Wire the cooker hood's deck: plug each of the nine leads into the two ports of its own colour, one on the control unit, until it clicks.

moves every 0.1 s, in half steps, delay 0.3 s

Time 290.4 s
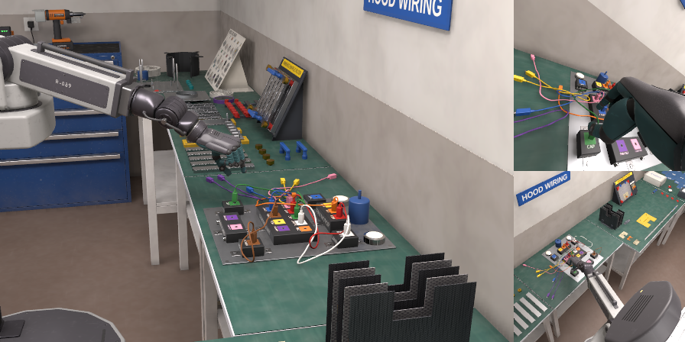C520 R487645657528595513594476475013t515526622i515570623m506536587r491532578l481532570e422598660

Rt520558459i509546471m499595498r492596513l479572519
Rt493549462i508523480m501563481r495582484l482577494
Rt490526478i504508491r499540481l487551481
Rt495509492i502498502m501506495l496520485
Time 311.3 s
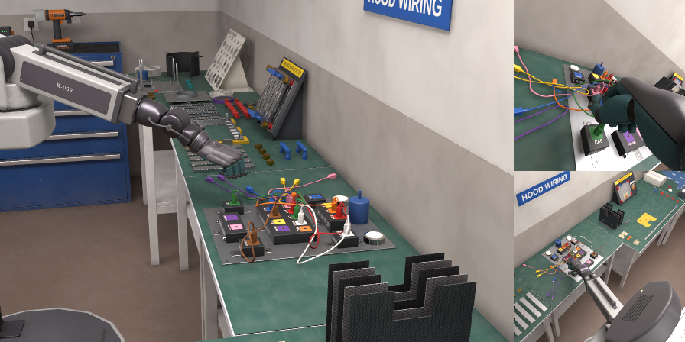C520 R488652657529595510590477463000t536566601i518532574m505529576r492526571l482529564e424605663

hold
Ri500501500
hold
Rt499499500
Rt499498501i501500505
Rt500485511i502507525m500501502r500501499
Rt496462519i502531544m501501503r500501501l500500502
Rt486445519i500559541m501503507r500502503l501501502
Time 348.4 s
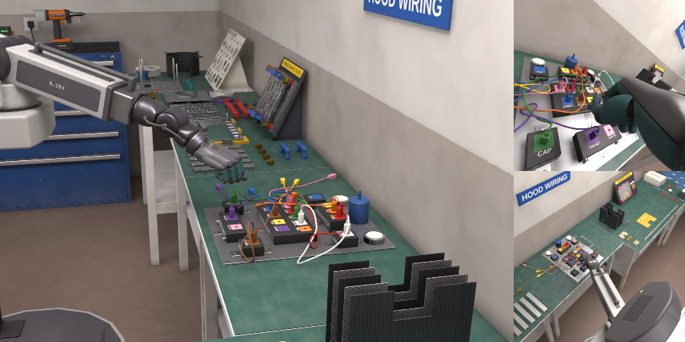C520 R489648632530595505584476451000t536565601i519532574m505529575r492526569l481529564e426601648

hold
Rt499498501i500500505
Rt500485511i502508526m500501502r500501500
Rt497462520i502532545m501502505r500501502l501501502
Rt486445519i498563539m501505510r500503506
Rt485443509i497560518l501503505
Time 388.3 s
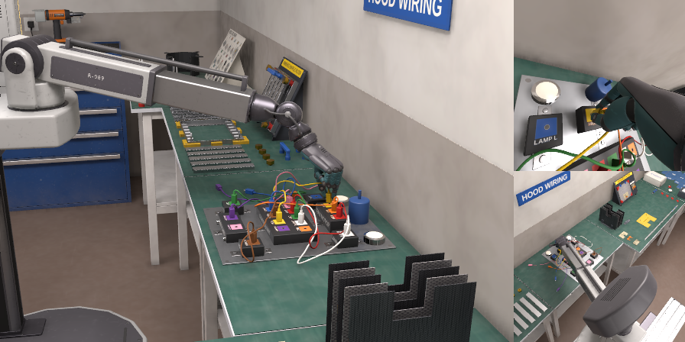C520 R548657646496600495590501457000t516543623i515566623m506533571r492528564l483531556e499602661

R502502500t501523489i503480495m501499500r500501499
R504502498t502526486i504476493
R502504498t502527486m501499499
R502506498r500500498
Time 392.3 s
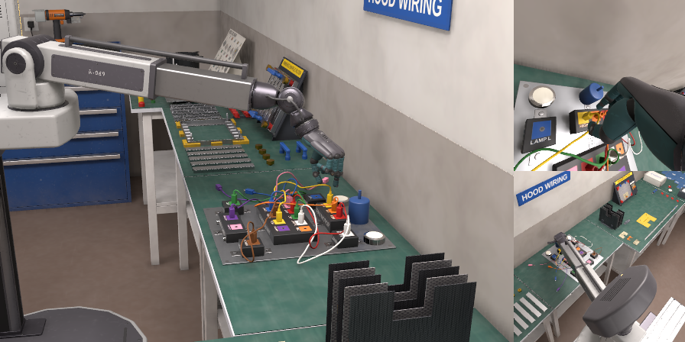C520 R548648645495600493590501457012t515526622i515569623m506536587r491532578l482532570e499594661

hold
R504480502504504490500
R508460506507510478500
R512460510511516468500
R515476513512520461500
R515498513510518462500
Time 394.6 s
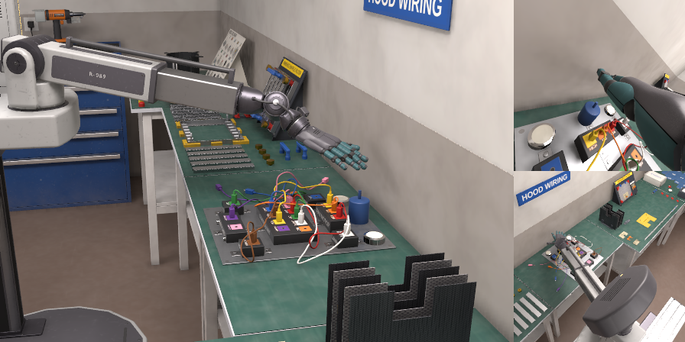C520 R553643649531595501577476441019t559600577i526631602m504639608r483638596l460618584e489598665

R502500500t479482510i497475470m501456453r508435450l518434468
Rt489490504i499495490l514467465
Rt497495501i500498493m500497491l506492484
Rt499496502r500499497l502499495
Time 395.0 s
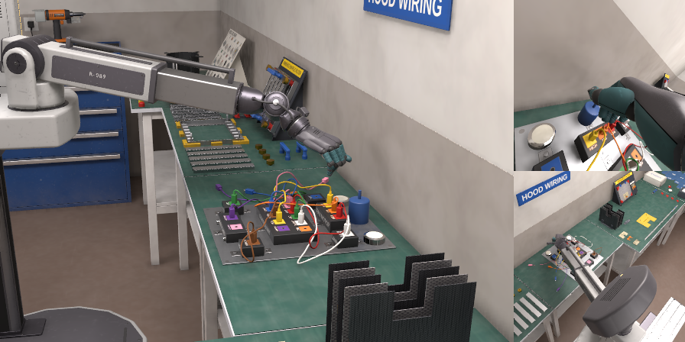C520 R553643649531595501577476441000t542573600i520534583m505535590r490537595l471546594e489598665

R500514498t499498501r500499499l501499497
R502540498t499499500
R502560498
R502572498t499500499l501500498
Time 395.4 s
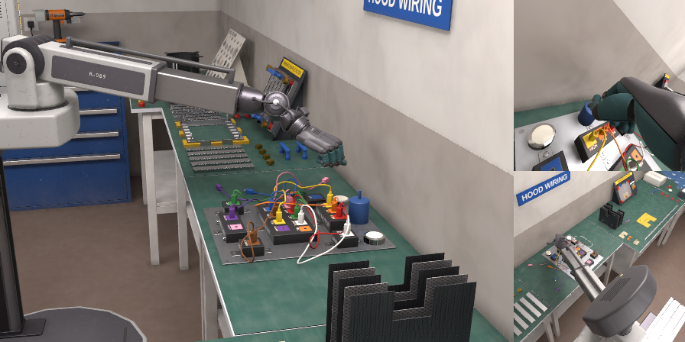C520 R553644649531595501577476441000t535566603i519531574m505529574r492526569l481529568e489599665

R500566500
R500550500i500501500
R500534500i500500499
R502526500
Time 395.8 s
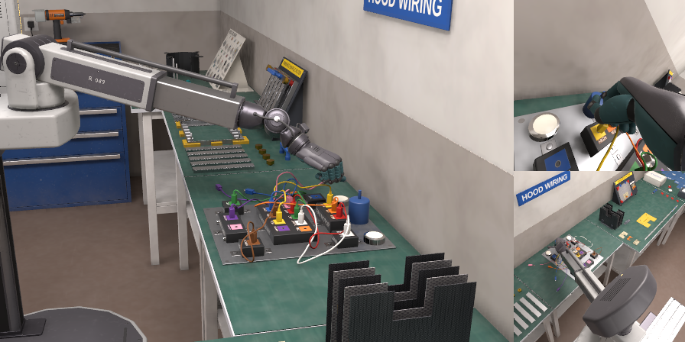C520 R553658649531595501577476441000t536565602i519532574m505529574r492526568l481528565e490611665

R504520502
R504524502r499501501
R504528500
R506532500
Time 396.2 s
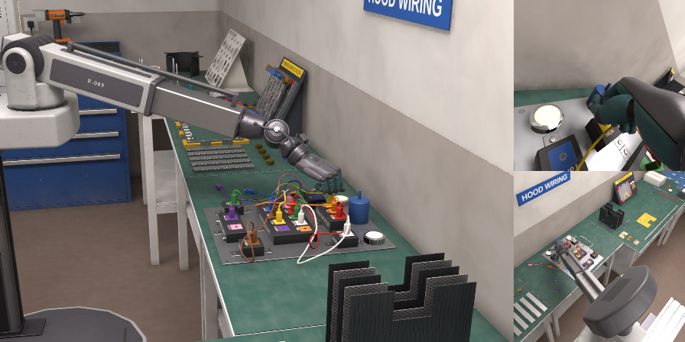C520 R553661649531595501577475442000t536565602i518532574m505529572r492526568l481528565e490614665

R506536500m501500503
R504538498r500500502
R502538498m501499507
Rm500499508
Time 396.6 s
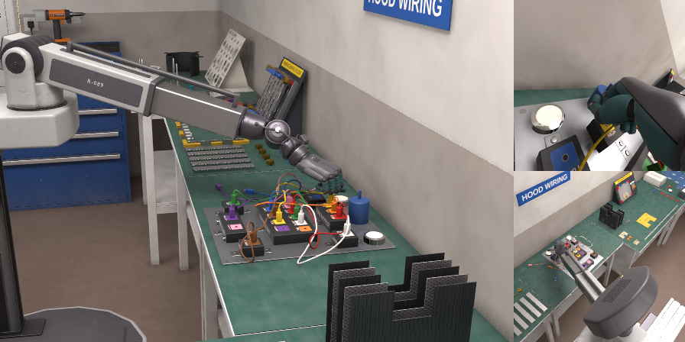C520 R554662649531595499577475442000t536565602i518532574m505529570r491526567l481528565e491615665

Rm500499509
hold
Rm500500509
Rm500500510
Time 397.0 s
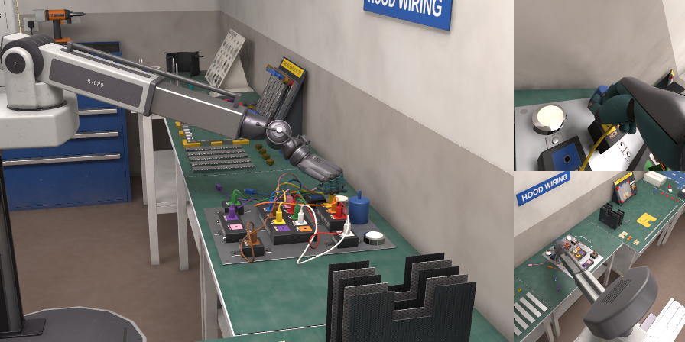C520 R554662650530595499578474442000t536565602i518532574m506529571r492526568l481528565e492615666

hold
Rm500500511
R502538496
hold
R502538492m499500511
R500538492r499501501
R498538492m499501512
R496538494m500501513
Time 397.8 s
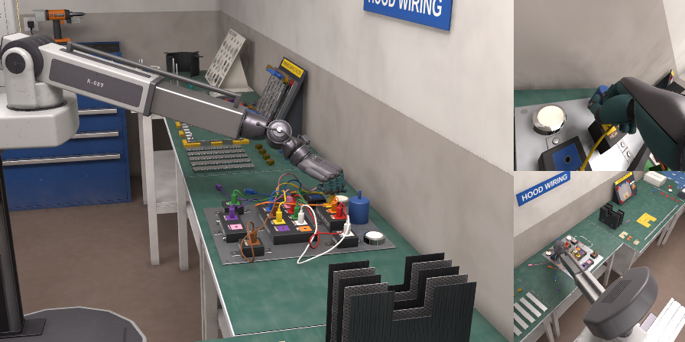C520 R554662650530595499578474442000t536565602i518532574m506529571r492526568l481528565e492616666

R496538496m500501513
R498540496m500501513r500500501
R500540494m500501513
hold
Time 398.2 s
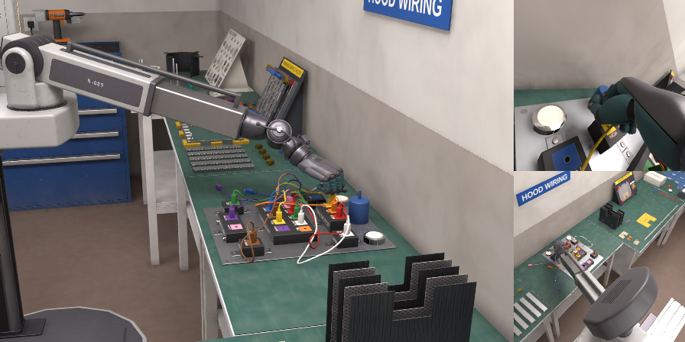C520 R554662650530595499578475442000t536565602i518532574m505529572r491527569l481528565e492615666

R500540492
R500540492508502500500
hold
hold
R496526492
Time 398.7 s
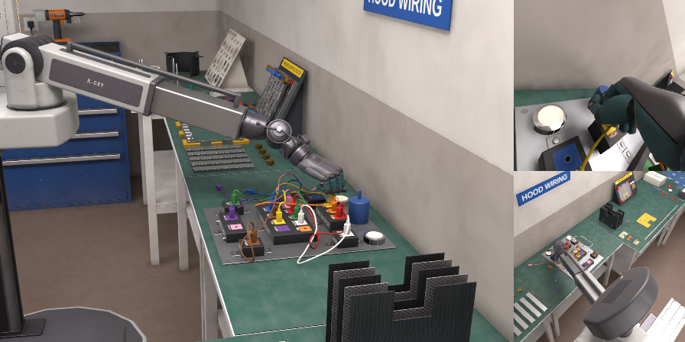C520 R554662650530595499578474442000t536565602i518532574m505529574r491526569l481528565e492615666

R492512492r500499500
R492494494m501501510
R496476496
R500452498m501501502r500500499
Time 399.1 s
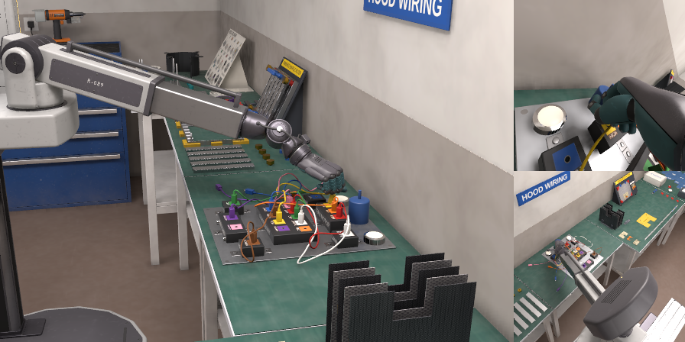C520 R554662650530595499578475442000t536565602i518532574m505529578r491526569l481528565e491614666

R500438498m500499498
R500440500m500499495
R500452500m500498494
R502472500m500499494
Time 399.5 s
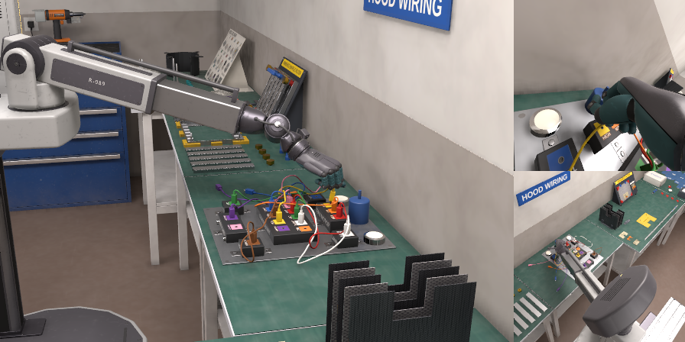C520 R553655649530595501577476441000t536565602i518532574m506530586r492526569l481528565e490606665

R500492500m500499495
Rm500500495
Rm500500498
Rm500500498
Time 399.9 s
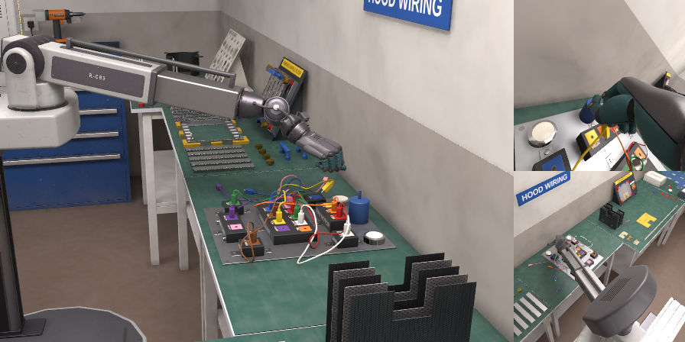C520 R553646649530595502577476441000t536565602i518532574m506528579r492526569l481528565e490600665

R502500500
Ri501500500
Rt499494505i502502513m500501500
Rt497475516i502518537m500502503r500501501l501501500
Rt492451520i501547546m501502505r500501502l501501501
Rt483441515i498565532m501505508r500503506l502501502
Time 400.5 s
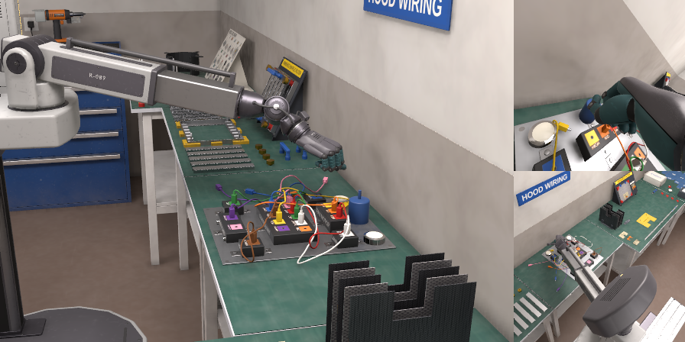C520 R553646649530595502577476441000t536565602i519532575m506528575r492526569l481528565e490600665

Rt487447505i496552509l501503505
Rt488469499i496530497m500504505l501502504
Rt492486498m499503504r500501502
Rt495496499r500501502l501501501
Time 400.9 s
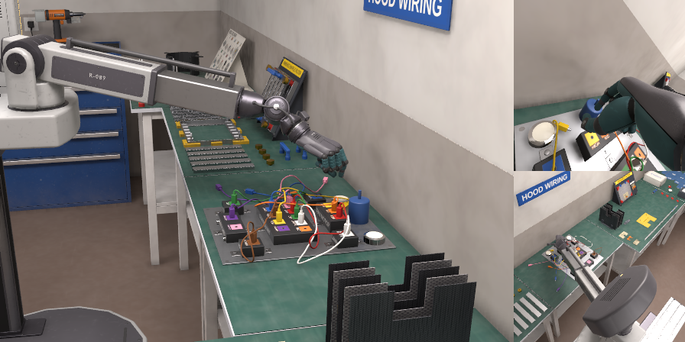C520 R553646649530595502577476441032t525512624i519585622m507532582r492528573l482529566e490600665

R502502502498498502500t498502500i499499500r499502503l501502502
R513510514495494514500t500506500i500495502
R523520527489490528500t500509500i500493502
R531532537484486539500t500510500i500491503
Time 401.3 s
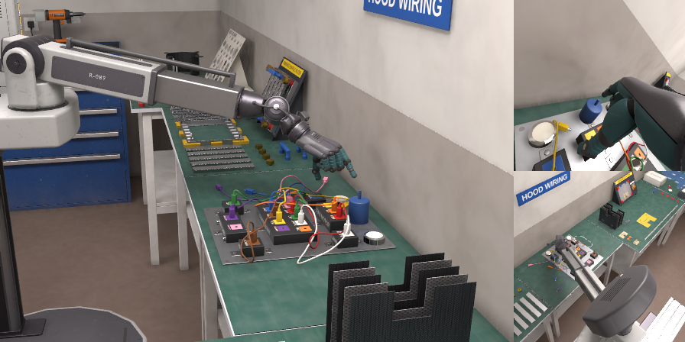C520 R553646649530595501577476441065t515490622i516604619m506536586r492530576l482531569e490600665

R534540541482484541500t500511500i500491502
R527540535483486535500t500511500i499492502
R519534527485490527500t500510500i500491501
R513530516491494516500t500508500i500491501
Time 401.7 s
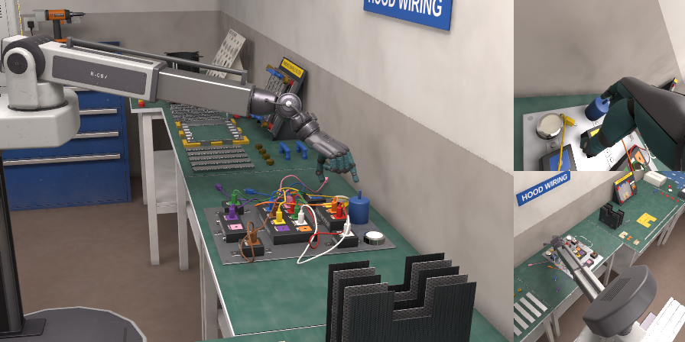C520 R556650654513599496584487448052t515499622i516596621m506536587r491531579l482532571e500600670

R508524508496496508500t500506500i500490501
R502514502t500504500i500490501
Rt500504500i500489500
Rt500505500i500494500
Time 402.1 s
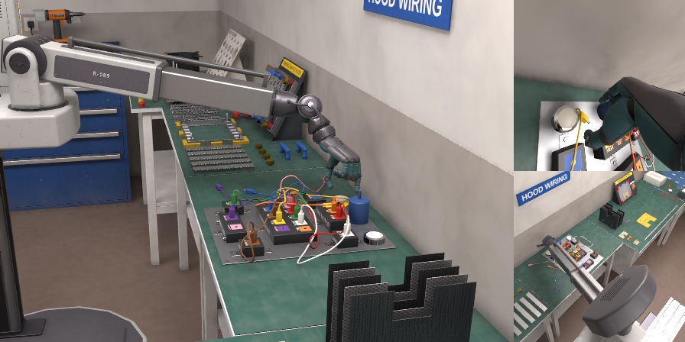C520 R560659660493599485590500456032t515513622i516583623m506536587r491531579l482532571e513604677

Rt500507500i500496500
Rt500507500i500495500
Rt500507499i500492499
hold
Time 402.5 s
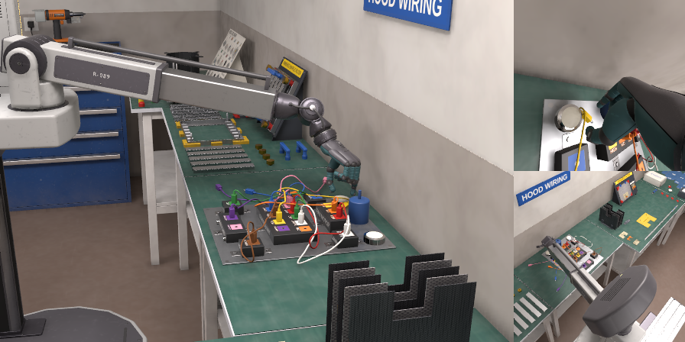C520 R560660660492599485590500456022t515517622i516573623m506536587r491531579l482532571e513604677

Rt500504500
Rt500503500
Rt500503500
Rt500503500i500501500
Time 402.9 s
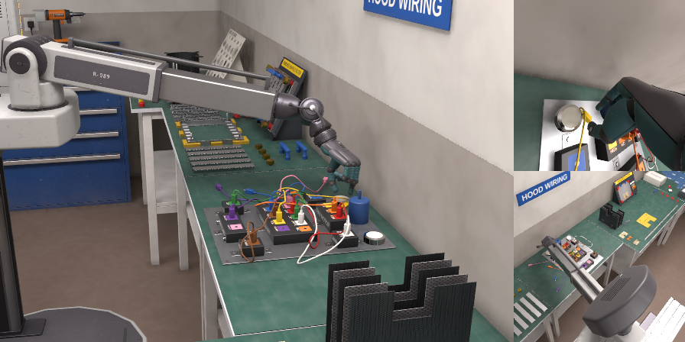C520 R560660660493599485590500456009t515526622i516564622m506536587r491531579l482532571e512604677

hold
Rt499500500i499504501
Rt500508498i500496500m500500499r500500498l501500499
Rt500501500i500504500m501500500r500500499l501500500
R502508500500508500500i499500500
R504520498500524500500i499500500m500500501l500500501
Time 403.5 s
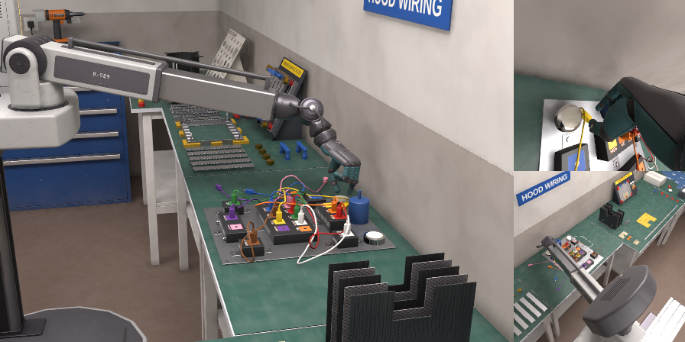C520 R560660660493599485590500456006t515530622i516566623m506536587r491531579l482532571e512604677

R504530498500528500500i500498500
R504532496
R502528496
R502520496
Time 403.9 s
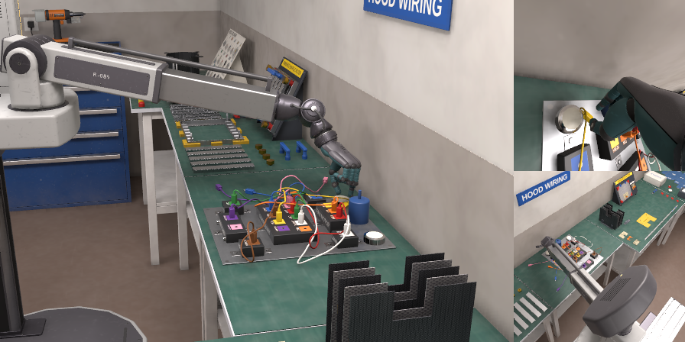C520 R561662660491599486585500447005t515531622i515566623m506536587r491531578l482532570e515608679

R500518496
R500512498
R500510500
R502506500t502499501i500499500
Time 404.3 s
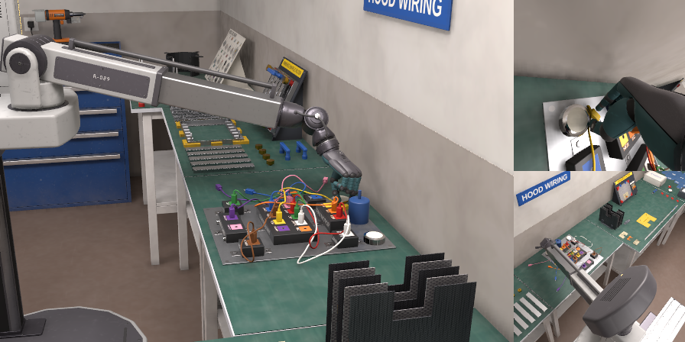C520 R561667659491599486583500444005t514531622i515565623m506536587r491531578l481532571e516612679

hold
Rt503498501
hold
hold
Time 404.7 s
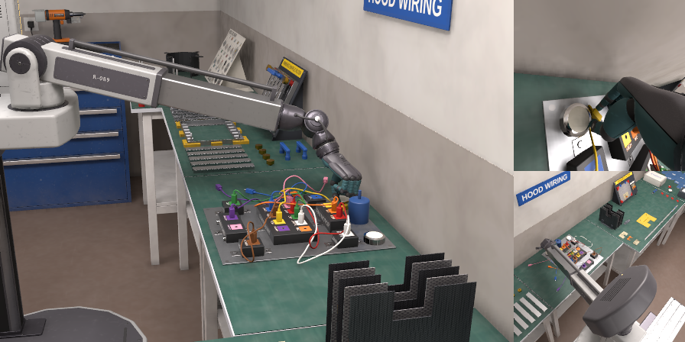C520 R561669658490599486583500444005t513531622i515565623m506536587r491531578l481532571e516613679

Rt504498500
Rt502503500i500497499
R500500502t502505500i501495499
Ri500501500
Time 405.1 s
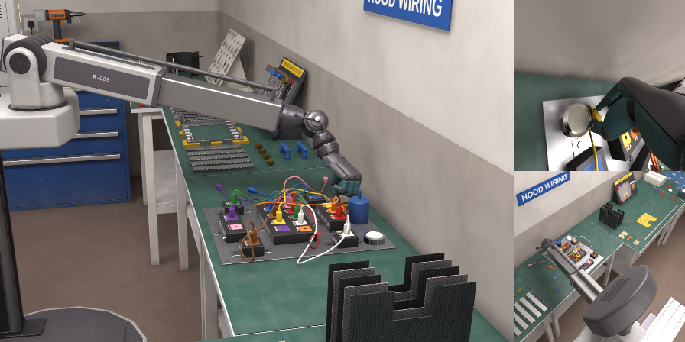C520 R561669658490599486583500444005t514531622i515565623m506536587r491531578l481532571e516613679

Rt501505500i499507501
Rt501505500
Rt502505500
Rt501505500
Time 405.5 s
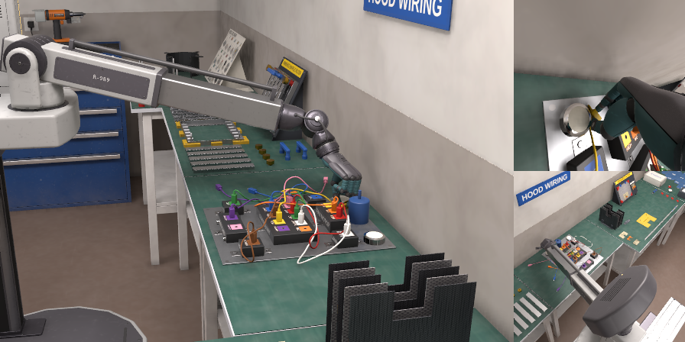C520 R561669659490599486583500444001t514534622i516562622m506536587r491531578l481532571e516612679

Rt501505500
Rt501505500
Rt501506499
Rt501507499
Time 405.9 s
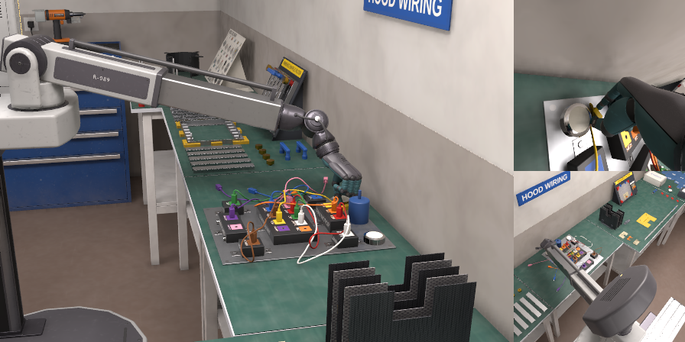C520 R561669659490599486583500444000t514538623i515569623m506537588r491531578l481532571e516612679

Rm500499499
Rt501507499
Rt501508498
hold
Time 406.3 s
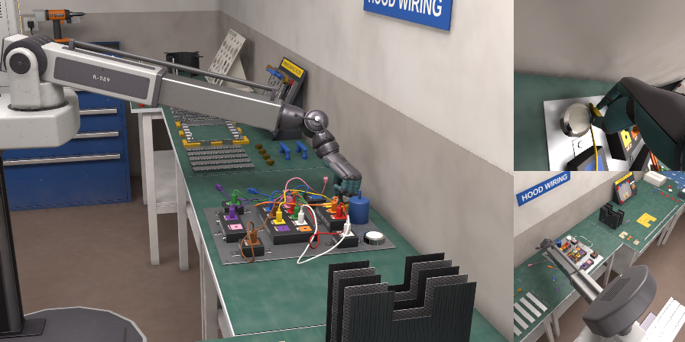C520 R561669659490599486583500444000t514540624i515569623m506538588r491531578l481532571e516612679

Rt501508496i501493499m500498498l501500500
Rt502514494i502486498m500498496r500499496l501500497
Rt502517492i502483497l502499496
Rt501511495i501491498m500498496r500499496
Rt501510496i501493499m501498496r500499496l502500496
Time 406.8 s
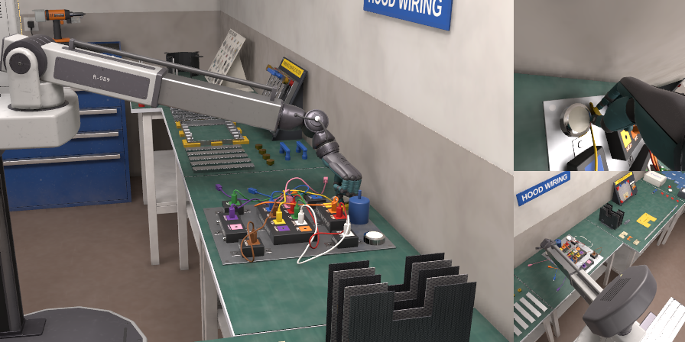C520 R561669659490599486583500444000t515541623i515568623m506538588r491531578l481532571e516612679

R500496500m501498496r500499496l502500496
R500480500m500498496r500499496l501500496
R498462502m500498496r500499496l501499496
R490444510500488500500
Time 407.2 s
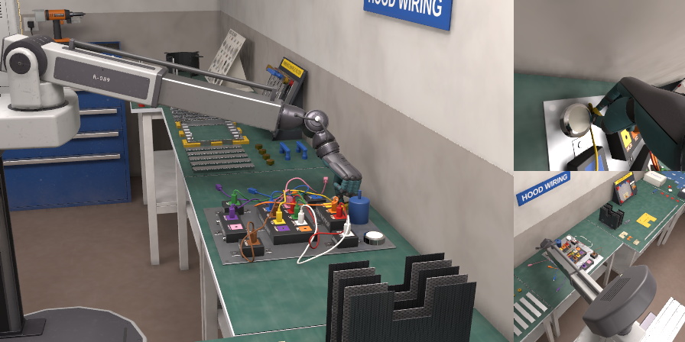C520 R561669659490599486583500444000t515541622i515566623m506537584r491530573l483531565e516612679

R485434521500472500500t501511496m500498496r500499496l501500498
R477440529500458500500
R473452535500450500500t501513495i501491498m500499496r500500496l500501499
R469466537500446500500t501514495i501490498m500499496l500501499
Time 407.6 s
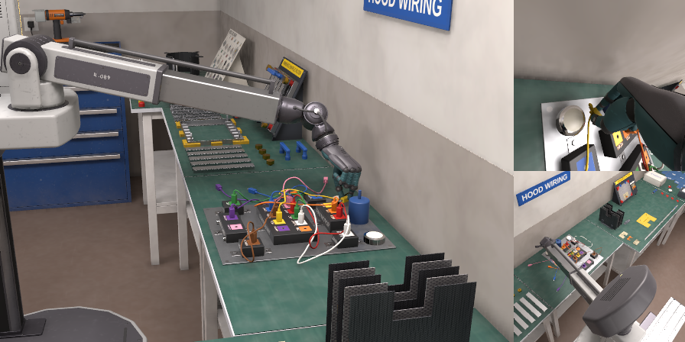C520 R560661660491599486585500447000t515541623i515565623m506536582r492529570l483530561e514606679

R470474539500444500500t502516494i502488498m501499496r500500497l500500499
R468480541500444500500t502517493i502486497m501499496r500500497
R466486543502446500500t502518492i502483496m500499496r500500497l501500499
R466492543502446502500i502483496m500499496
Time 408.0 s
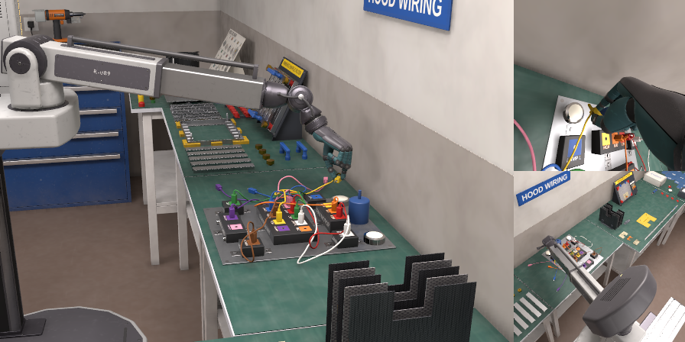C520 R555651667496598483598500479000t515542622i515565623m506536579r492529567l483531558e504597678

R466496545502444502500m500499496
R466500545502444500500m500499496
R464504545502444500500
R464508545502444502500
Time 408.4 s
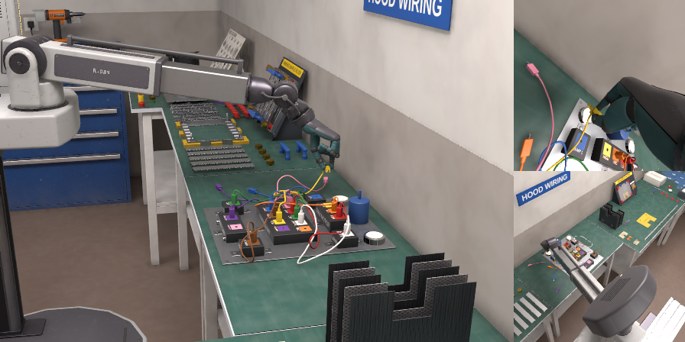C520 R548647676503598482598500520000t515542623i515565623m506535576r492529565l483531557e494593677

R466512545500444502500t503519491m501499498
R468516543502444502500
R468518543502444502500
R470524541502444500500m500498498
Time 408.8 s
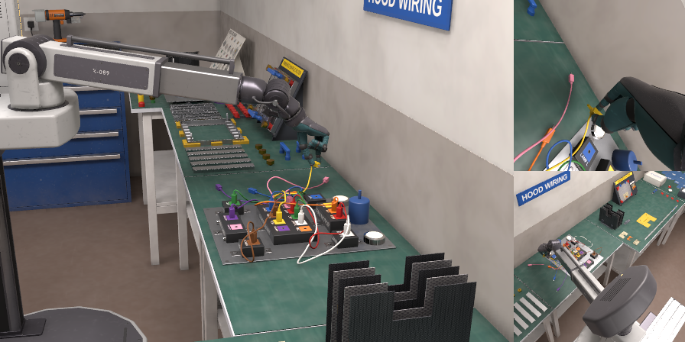C520 R539648687511598486579500562000t514542622i515565623m506535573r492529564l483531556e489594676

R472530541502444502500
R478536539500446502500
R483542537500446502500
R495550532502450502500
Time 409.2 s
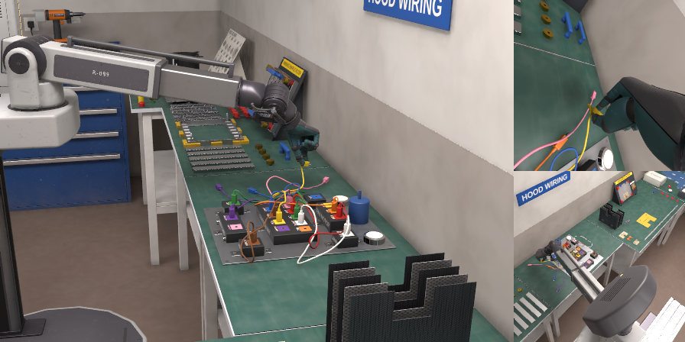C520 R532652696516598491548500588000t514542622i515565623m507534572r492529564l483531556e490598676

R505556526502456502500
R515552515500474502500
R522540507500490502500
R522530501t502516493i502486497m500499497r500500498
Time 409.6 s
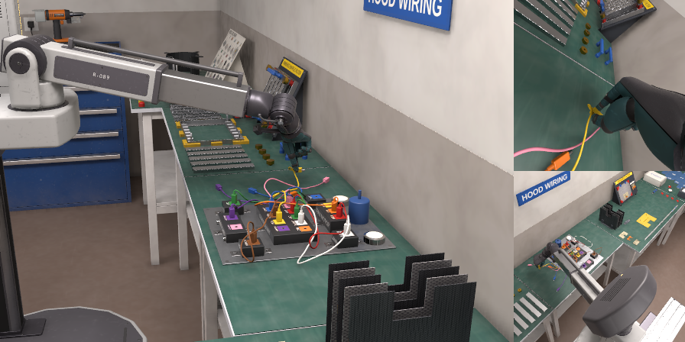C520 R530661704518598498511500599000t514542622i515565623m507533572r492529564l483531556e498607678

R520520499t502511496i501491499
R512510500t502510497i501493499m500499498
Rt502510496m500499500r500501499l501500502
Rt502512496i501492499
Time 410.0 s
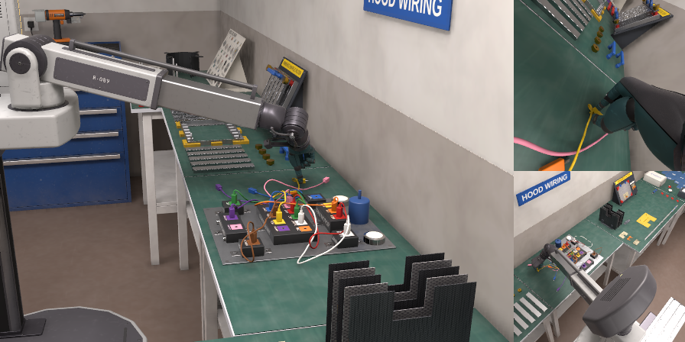C520 R534669706517599499503500600000t514542622i515565623m507533572r492529564l483531556e504613679

Rt502511496i501493499
Rt501509497i501495499r499500499
Rt500503499i500498500r500500499l500500501
Rt500499500i499500500m500500499l500500499
Ri500501500m500500499
Ri500501500m501500500
Rt500499500i500501500m500500501
Rt500497499i500503500m499500500l500500501
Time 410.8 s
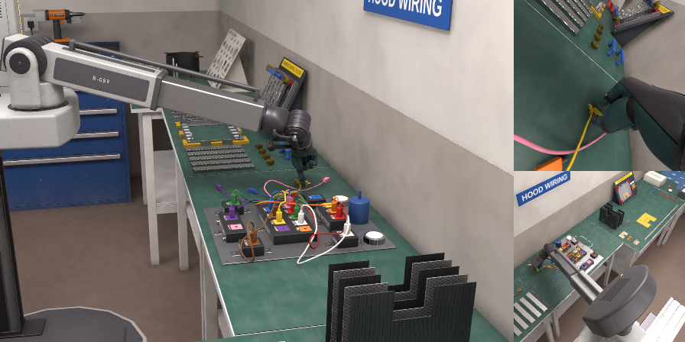C520 R535670706517599499503500600000t514540623i515566623m507533572r493529564l483531556e504613679

Rt500493499i500506500m500500503r500500503l500500504
Rt501487499i500509500m500502505r499501506l500500505
Rt501486500i500509500m500502509l500500509
Ri499505500m500502506r499499506l500500505
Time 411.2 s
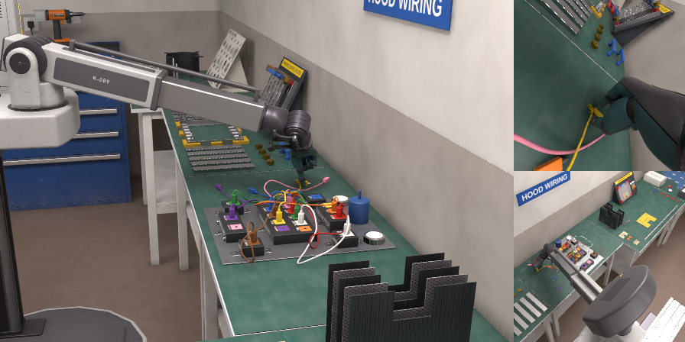C520 R535670706517599499503500600000t514537622i515569623m506533573r493529565l483531557e504613679

Rt500495500i500501500m500500507r500500506l500501508
Ri500498500m500501506
Ri500497500l500502505
Ri500497500r499501502l500501502
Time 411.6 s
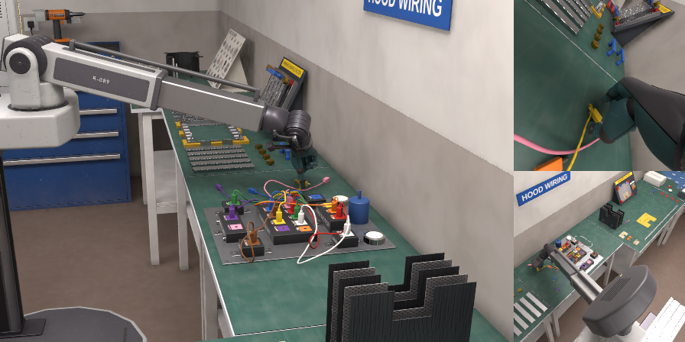C520 R535670706517599499503500600018t515524622i515577623m507535582r492529574l482531565e504613679

Ri500497500l500501502
Ri500497500r500501501
hold
hold
R504490500t500501500i500501500
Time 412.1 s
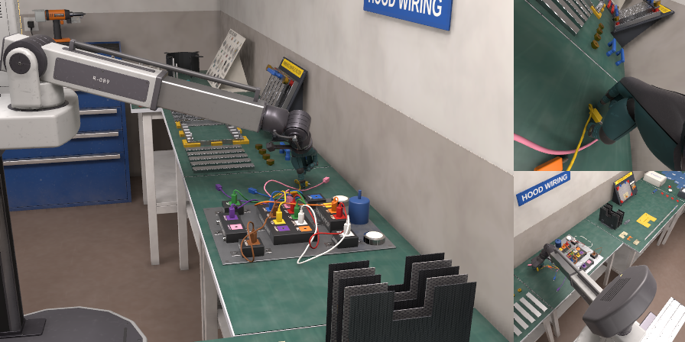C520 R535670706517599499503500600016t515523622i515572623m507536586r491531578l482532570e504613679

R506480500t500503500i500497500
R506468500t500504499i500498500
R508456502t501509498i501492499m500499498r500499497l501499498
R510444502t500501500i500499500m500500501r499500500l500500501
R510438502500502500500t500501500i500498500m499500500l500500501
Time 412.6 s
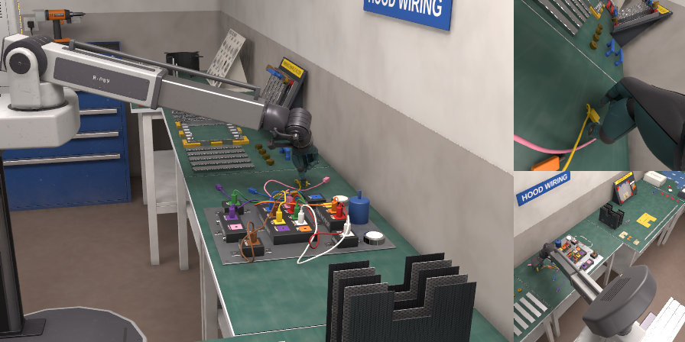C520 R535668706517599499503500600015t515524622i515572623m507536586r492531578l482532570e505612679

R504448502500510502500t500506498i500493499m500499498r500500497l501500499
R500464502500522506500t499498500i499501500m500501501r500501500l500500501
R498480502502538510500m500501501
R498488504505550514500r500500501l500501502
